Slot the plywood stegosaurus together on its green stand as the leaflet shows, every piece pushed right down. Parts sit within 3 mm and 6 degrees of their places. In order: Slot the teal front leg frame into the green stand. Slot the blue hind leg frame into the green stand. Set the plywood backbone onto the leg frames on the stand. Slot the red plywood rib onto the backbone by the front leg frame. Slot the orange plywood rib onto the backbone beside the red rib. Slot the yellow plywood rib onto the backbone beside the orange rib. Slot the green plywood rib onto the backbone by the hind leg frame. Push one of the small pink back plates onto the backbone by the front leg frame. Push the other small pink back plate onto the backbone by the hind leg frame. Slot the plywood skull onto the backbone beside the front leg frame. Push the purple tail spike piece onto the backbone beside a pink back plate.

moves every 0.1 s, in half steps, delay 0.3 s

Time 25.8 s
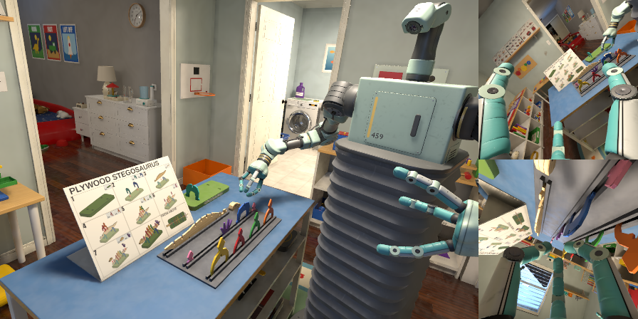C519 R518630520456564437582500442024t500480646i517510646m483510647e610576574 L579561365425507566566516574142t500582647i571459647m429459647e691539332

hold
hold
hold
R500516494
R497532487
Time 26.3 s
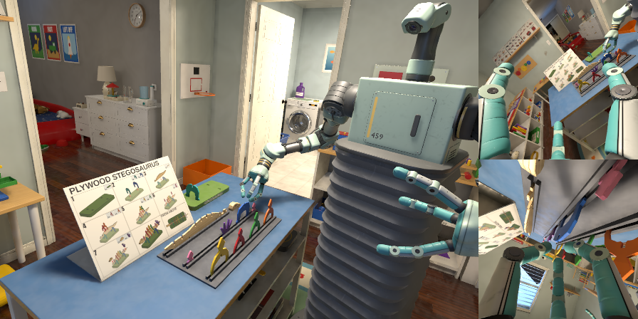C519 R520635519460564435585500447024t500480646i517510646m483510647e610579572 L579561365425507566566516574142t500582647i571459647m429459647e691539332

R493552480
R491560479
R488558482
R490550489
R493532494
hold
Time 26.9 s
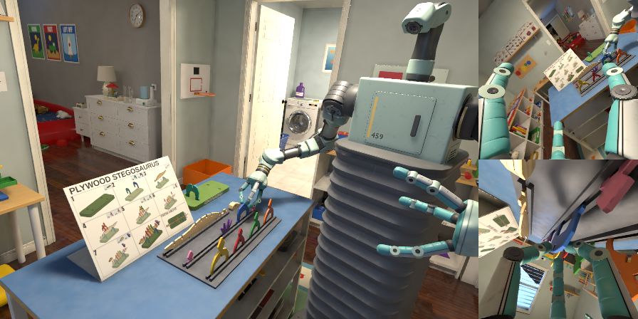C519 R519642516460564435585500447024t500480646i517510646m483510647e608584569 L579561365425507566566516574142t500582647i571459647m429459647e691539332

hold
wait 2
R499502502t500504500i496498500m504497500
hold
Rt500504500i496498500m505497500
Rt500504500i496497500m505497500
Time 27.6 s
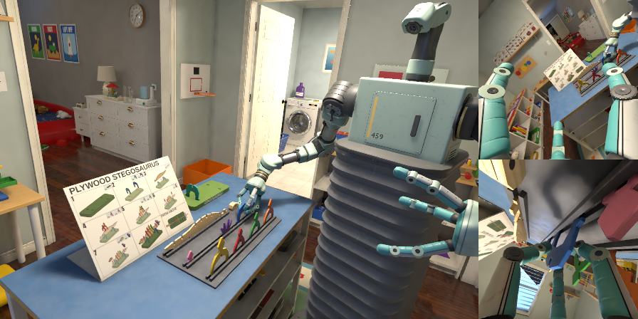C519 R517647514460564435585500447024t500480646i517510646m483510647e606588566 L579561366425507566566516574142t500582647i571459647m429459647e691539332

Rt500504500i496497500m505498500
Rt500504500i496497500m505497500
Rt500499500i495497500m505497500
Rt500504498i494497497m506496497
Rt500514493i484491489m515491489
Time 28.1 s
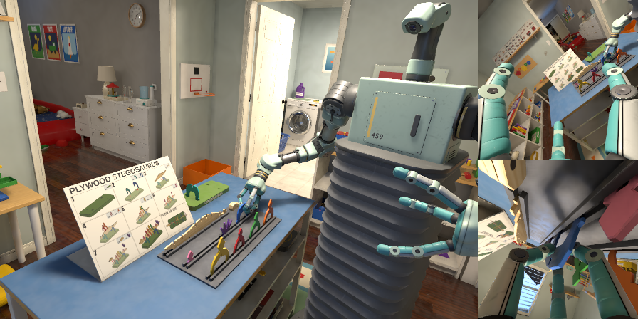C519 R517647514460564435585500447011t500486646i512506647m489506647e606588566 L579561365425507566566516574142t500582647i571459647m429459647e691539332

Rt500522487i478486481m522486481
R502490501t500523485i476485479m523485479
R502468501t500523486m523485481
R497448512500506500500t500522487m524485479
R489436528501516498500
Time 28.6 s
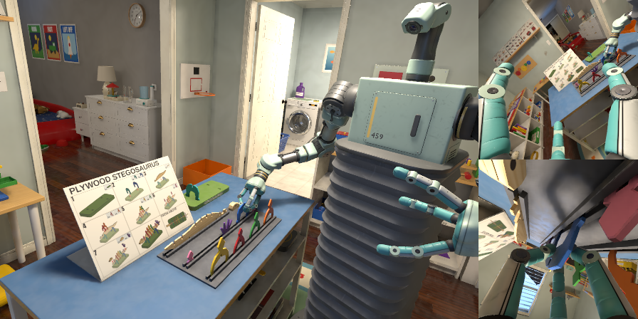C519 R517647514460564435585500447001t500488646i506504645m495504645e606588566 L579561365425507566566516574142t500582647i571459647m429459647e691539332

R479442548500530500500
R471454565500540500500
R464468573500546500500e530494497
R461476579500550500500e525502492
R461480581500550500500e522510485
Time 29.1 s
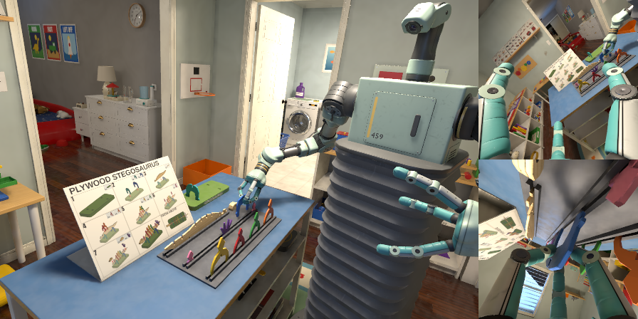C519 R516638518456565438581500441001t500488645i506504644m495504645e608582570 L579561366425507566566516574142t500582647i571459647m429459647e691539332

R461482581499552502500
R461482581499552502500
R461488579499552502500
R461492579500550500500
R461498579500550500500e492546461
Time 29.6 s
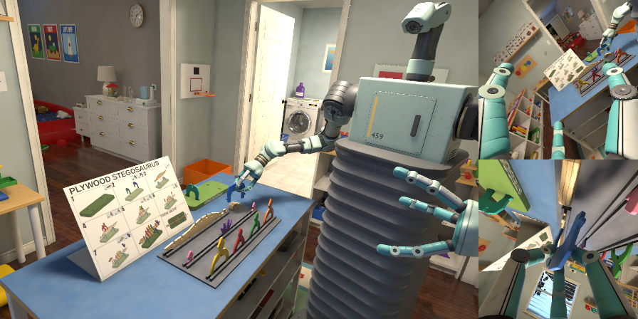C519 R507632534437565457557500418001t500488645i506504644m495504645e613582569 L579561365425507566566516574142t500582647i571459647m429459647e691539332

R459502580500552500500e483554454
R459510580500552500500e475560446
R459514580500552500500e467558444
R459518578500552500500e457558441
R459524578500552500500e450556439
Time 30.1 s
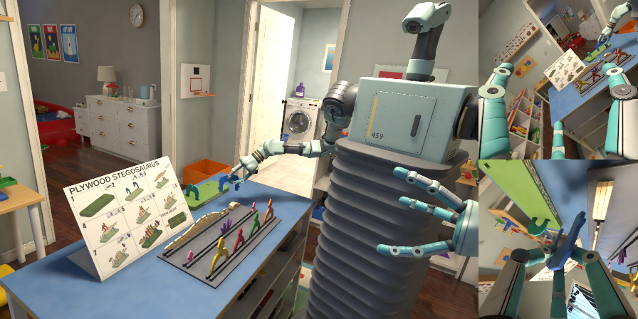C519 R500630549427564478528500404001t500488645i506504644m495504645e612590563 L579561365425507566566516574142t500582647i571459647m429459647e691539332

R459528578500552500500e440556437
R457532578502550501500e432552435
R457532580502550501500
R458534576502550501500
R460532574500548500500
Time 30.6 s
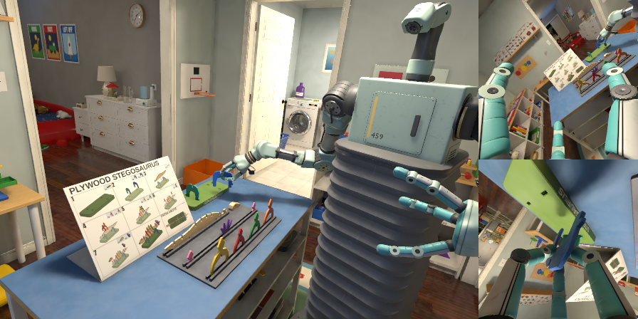C519 R491633566424564506492499400001t500488645i506504644m495504645e604601551 L579561365425507566566516574142t500582647i571459647m429459647e691539332

R465528563500542500500
R472522551500532500500
R483514533502522501500
R491508518
R498504508
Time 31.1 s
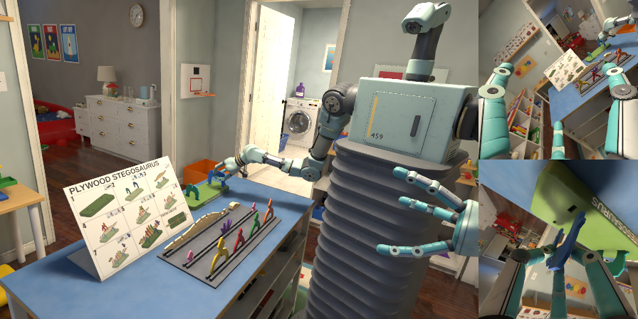C519 R482640583431564533456499410001t500488645i506504644m495504645e588608540 L579561365425507566566516574142t500582647i571459647m429459647e691539332

R499502504500502500500
hold
hold
R502502501
hold
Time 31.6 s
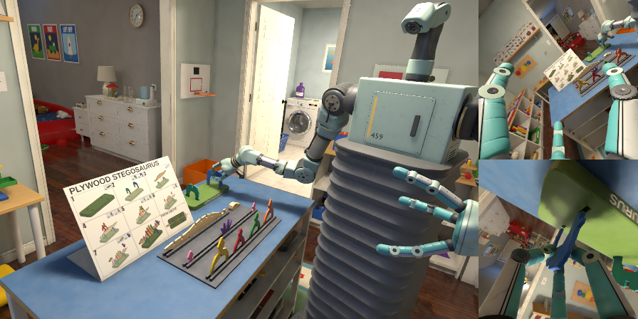C519 R479641588435564540447500415001t500488645i506504644m495504645e583609537 L579561366425507566566516574142t500582647i571459647m429459647e691539332

hold
R501508498502502499500
R497512495502506499500
R496522493502506499500
R497526495502504499500
R500530500
R502528501
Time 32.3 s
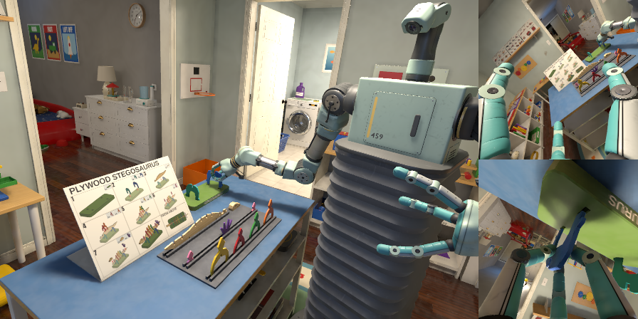C519 R479642587436564542446501416001t500488645i506504644m495504645e582610536 L579561366425507566566516574142t500582647i571459647m429459647e691539332

R501522502
R502514501
Re496502493
R502508501
hold
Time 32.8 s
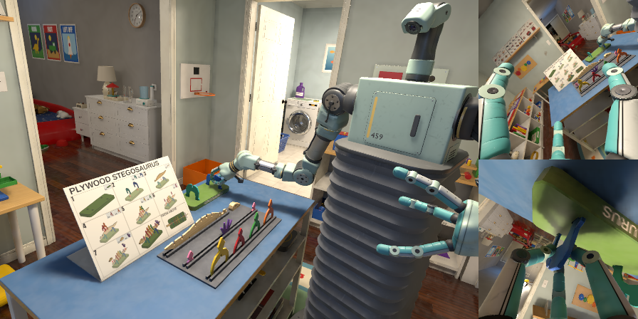C519 R479647587436564543445502417001t500488645i505504644m495504645e581610534 L579561366425507566566516574142t500582647i571459647m429459647e691539332

hold
R501506502t500516491i482489486m519488485
R501504502t500506497i493496496m507496496
Rt500499500i501500500m499500500
Rt500498500i502501500m499501500
R501504502t500497500i503501500m498501500
Rt500497500i503501500m497502500
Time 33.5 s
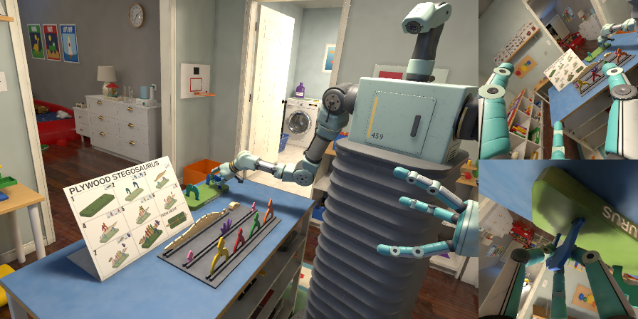C519 R479647587436564543445502416002t500488646i506505644m495505645e580611533 L579561365425507566566516574142t500582647i571459647m429459647e691539332

Rt500494500i507503501m492504500
Ri507503501m491504501
Rt500498500i506503501
Ri504502501
R505490497
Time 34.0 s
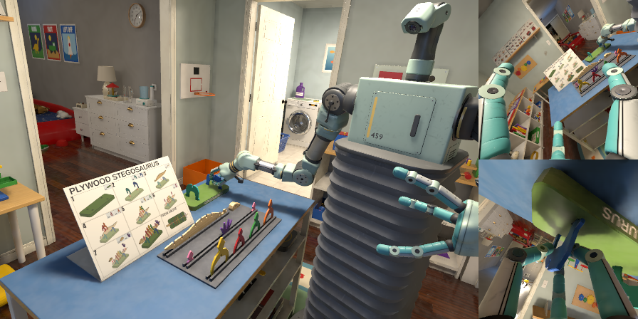C519 R479647587437564543445502417010t500483646i509506645m491507645e580611533 L579561366425507566566516574142t500582647i571459647m429459647e691539332

R510472492
R519446482500496500500m499500500
R526422465501490498500
R529418445502480494500e532500504
R521434425503468490500e530498512
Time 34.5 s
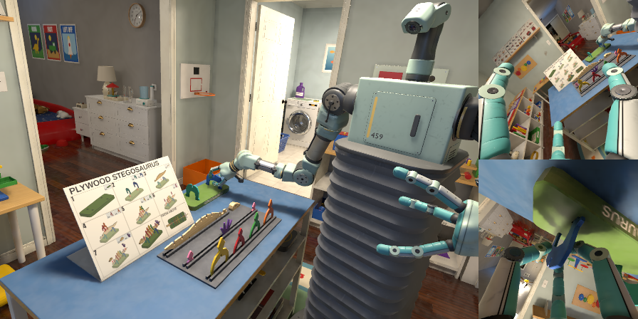C519 R479646587437564543445502417023t500480646i517510646m484510646e581611533 L579561366425507566566516574142t500582647i571459647m429459647e691539332

R512462412501460488500e526494519
R503488408502454486500e520490528
R498504411502452486500e513488530
R494510412502452484500
R494512412502452484500
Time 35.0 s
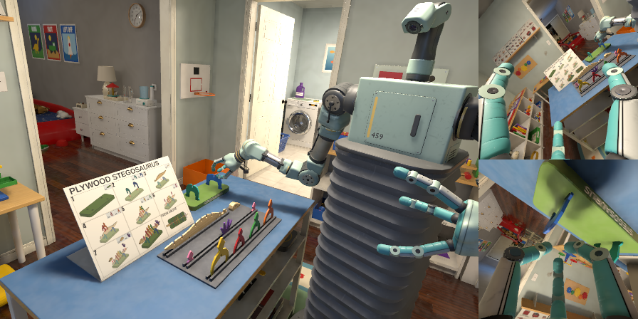C519 R483632575434566535458505409024t500480646i517510646m483510646e587611535 L579561365425507566566516574142t500582647i571459647m429459647e691539332

R494512412502452486500
R494512412502452486500
R496512412502452486500
R494510412502452486500e472482528
R494512412502452486500e467482524
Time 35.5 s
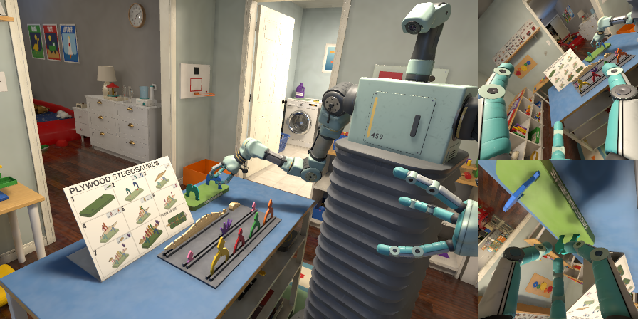C519 R482632558433573516487509401024t500480646i517510646m483510646e589608541 L579561365425507566566516574142t500582647i571459647m429459647e691539332

R494512412502452486500e459482522
R492512411502452486500e453480523
R494512412502452484500e447480519
R494512412502452484500
R494512412502452484500
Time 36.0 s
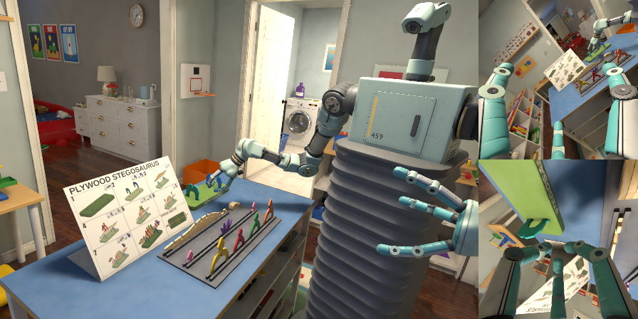C519 R481635537440580493525511404024t500480646i517510646m483510646e585605546 L579561365425507566566516574142t500582647i571459647m429459647e691539332

R492512411502452486500
R492512409502452486500e428482500
R492510409502452486500e424482491
R494510412502454486500e423484484
R492510417502458486500e424482480
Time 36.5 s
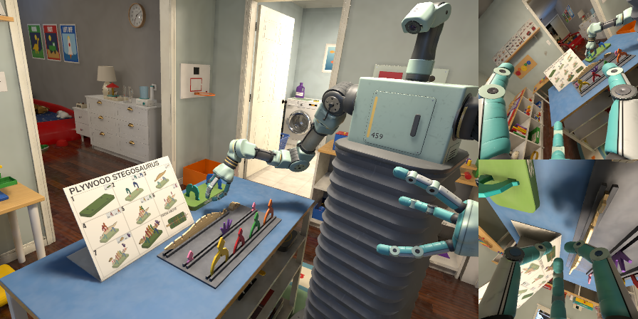C519 R480638518454586477556508418024t500480646i517510646m483510646e573601549 L579561365425507566566516574142t500582647i571459647m429459647e691539332

R493508430501464488500e433484479
R496506445501470490500
R499504465500480494500
R499502479
hold
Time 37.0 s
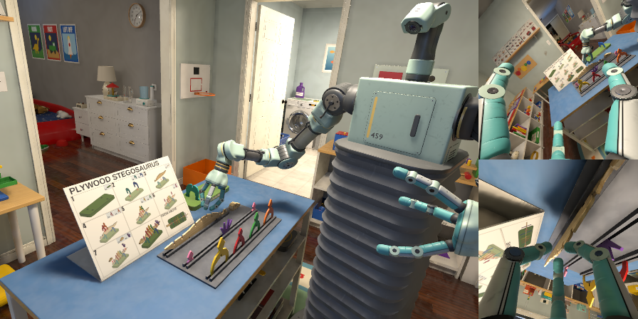C519 R478640499472590466580502439024t500480646i517510646m483510646e559598547 L579561365425507566566516574142t500582647i571459647m429459647e691539332

R501502498500498500500
R502502501
hold
hold
R501516496
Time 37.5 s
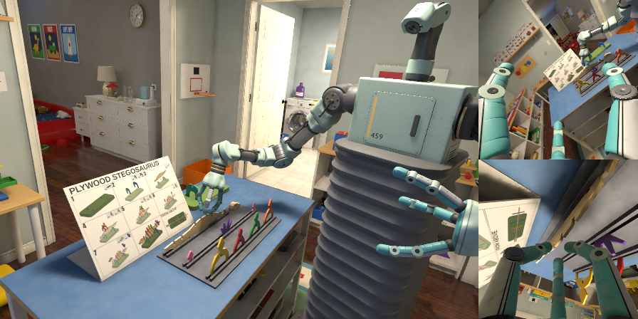C519 R478640494478591464585500447024t500480646i517510646m483510646e555597545 L579561366425507566566516574142t500582647i571459647m429459647e691539332

R501530490
R500548485
R497556487
R494554490e502520468
R493546494e499516471
R495530497e499510479
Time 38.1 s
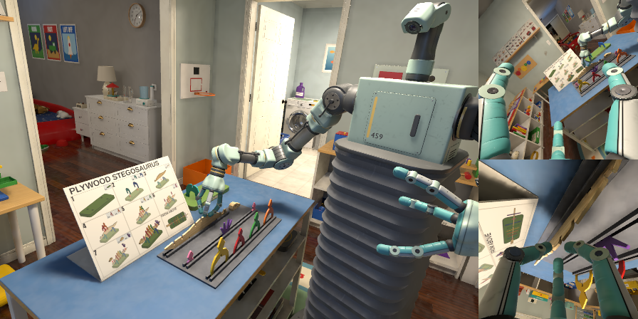C519 R478643493478591464585500447024t500480646i517510646m483510646e555598543 L579561366425507566566516574142t500582647i571459647m429459647e691539332

Re497504489
hold
R501502502
hold
hold
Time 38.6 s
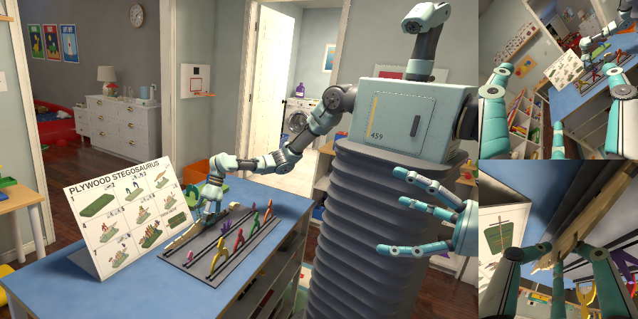C519 R477652492478591464585500447024t500480646i517510646m483510646e555601538 L579561365425507566566516574142t500582647i571459647m429459647e691539332

Rt500504500i496497500m504498500
hold
Ri496497500m504498500
Rt500504501i496498500m504497500
Ri496498500m504497500
Rt500504500i495498500m504497500
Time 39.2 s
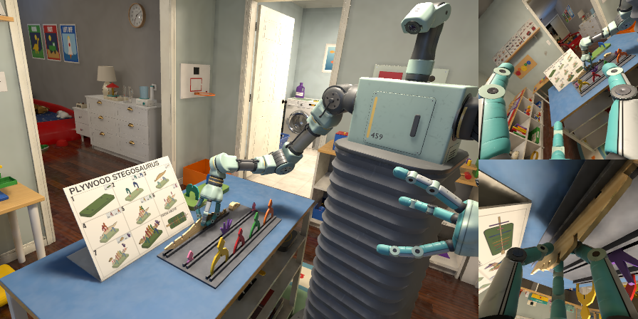C519 R477652492478591464585500447017t500484646i514508647m486509646e555601538 L579561365425507566566516574142t500582647i571459647m429459647e691539332

Rt500501500i495497500m505497500
Ri495497500m500500499
Ri495496499m499500499
Rt500507497i494496496m507496497
Rt500515492i484490487m518489489
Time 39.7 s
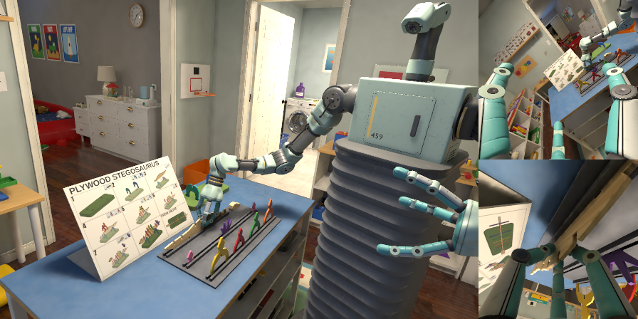C519 R477652492478591464585500447007t500486647i509506647m491506647e555601538 L579561366425507566566516574142t500582647i571459647m429459647e691539332

Rt500523487i476484479m526485481
R502490501t500524485i475484477m526484478
R502468501i475484478
R502436501
R502406501e473466534
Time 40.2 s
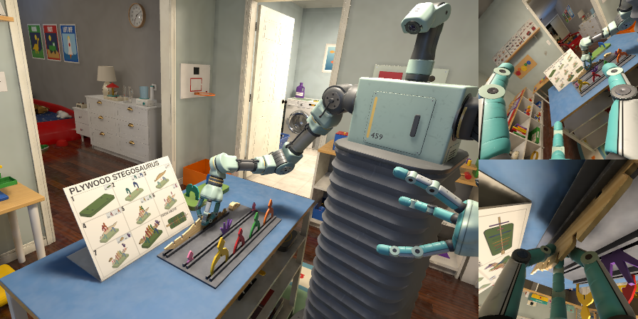C519 R476652492478591464585500447001t500488646i505504646m494504645e555601538 L579561366425507566566516574142t500582647i571459647m429459647e691539332

R503382503e466454543
R508368508498504499500e464444553
R518376517500514500500e474442559
R531398531500528500500t500522486e496452563
R543430540501540498500e520468557
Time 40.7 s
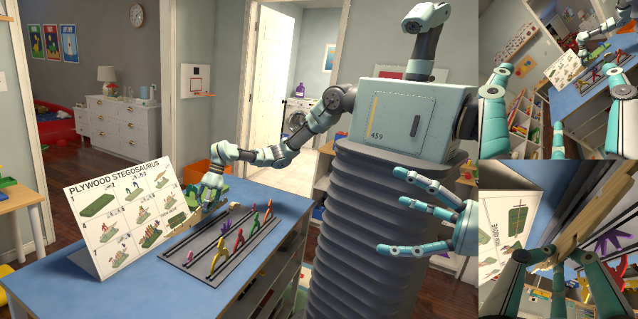C519 R477636492477591464585500447001t500488646i505504645m494504645e553597543 L579561366425507566566516574142t500582647i571459647m429459647e691539332

R550460548498546499500
R552480548498550499500
R553492549498550499500
R552496548500550500500e555502529
R553496549501550498500e554504524
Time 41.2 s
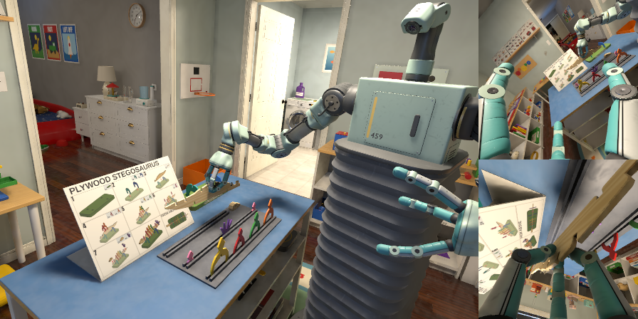C519 R482619498471591469573500432001t500488646i505504645m494504645e554588555 L579561366425507566566516574142t500582647i571459647m429459647e691539332

R551496550501550498500
R551496550500550500500
R551496550500550500500
R551496550500550500500e545498518
R549496550500550500500e539496516
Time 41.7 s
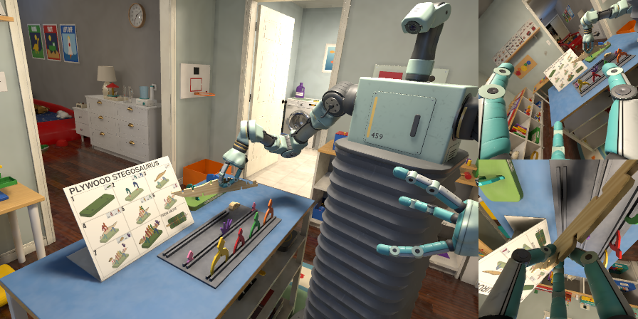C519 R494617509462591482541499409001t500488646i505504645m494504645e566590561 L579561366425507566566516574142t500582647i571459647m429459647e691539332

R545496549500550500500e536496513
R539498547500550500500e528494513
R533498548500550500500e522492512
R529500547501550498500e516492510
R525500548501550498500e510490511
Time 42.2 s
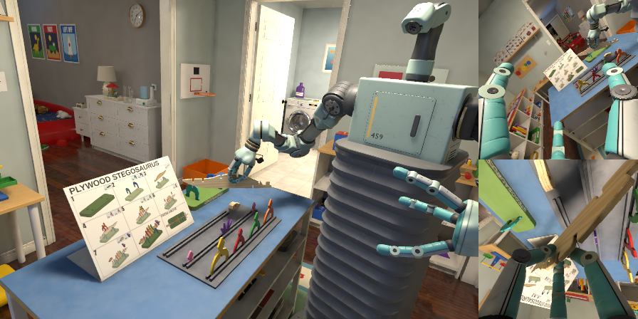C519 R503616519458591496507499400001t500488646i505504645m494504645e577590564 L579561366425507566566516574142t500582647i571459647m429459647e691539332

R519500546500550500500
R515502547500550500500
R509502546500550500500
R503502544500550500500
R499504543500550500500
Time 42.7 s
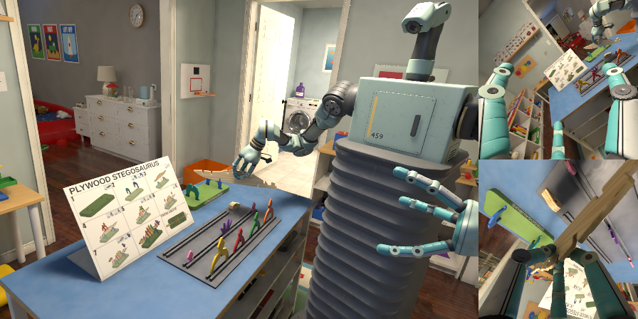C519 R508616528459591510475499403001t500488646i505504645m494504645e581589566 L579561365425507566566516574142t500582647i571459647m429459647e691539332

R495504544500550500500e471482509
R489506543501550498500
R483506543500550500500
R479506542502550501500e449448528
R474506543500550500500e445442529
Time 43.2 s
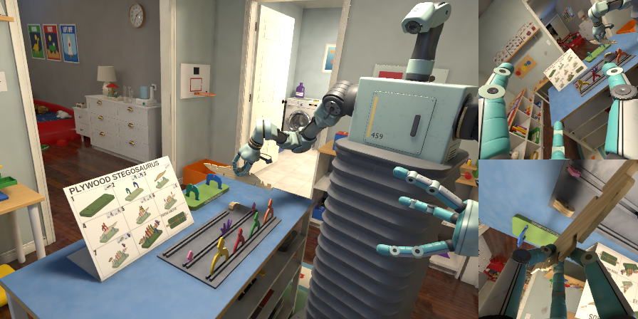C519 R509616537465591523443499418001t500488646i505504645m494504645e579586568 L579561366425507566566516574142t500582647i571459647m429459647e691539332

R469506541500550500500
R465508540500550500500
R459510539500550500500
R455508540500550500500
R449510538500550500500e438474490
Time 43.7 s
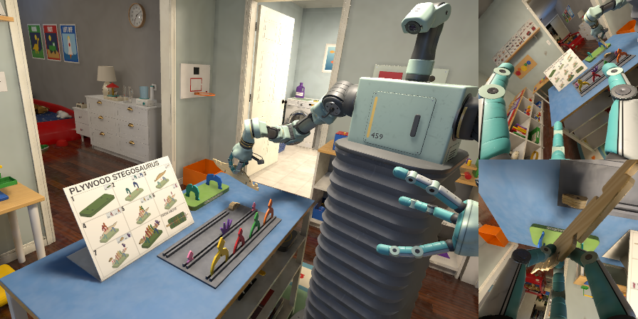C519 R504617547477591535416500446001t500488646i505504645m494504645e570578572 L579561366425507566566516574142t500582647i571459647m429459647e691539332

R445510537500550500500
R443510537500548500500
R441510538500548500500
R441510538500548500500e434478475
R441510538499550502500e434482468
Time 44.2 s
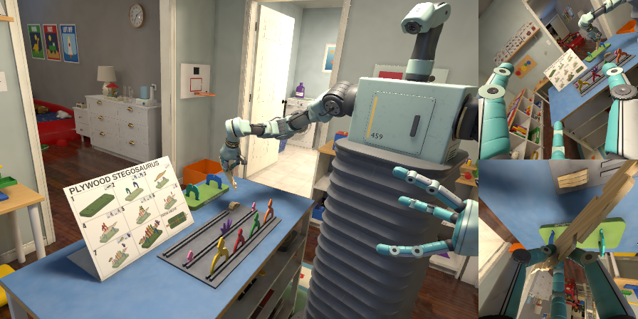C519 R495619554490591541403500475001t500488646i505504645m494504645e558572571 L579561366425507566566516574142t500582647i571459647m429459647e691539332

R441510538499550502500e435484465
R441510538499550502500e432484460
R439510538502550501500e430484451
R441510538502550501500e426488442
R441512536501548502500
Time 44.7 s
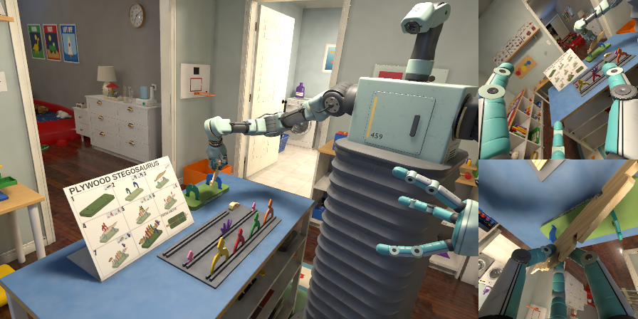C519 R483621562505591542401501510001t500488646i505504645m494504645e545568566 L579561366425507566566516574142t500582647i571459647m429459647e691539332

R445518535499544502500
R458530528499536502500
R475540518500522500500
R490540508
R498528501502502501500
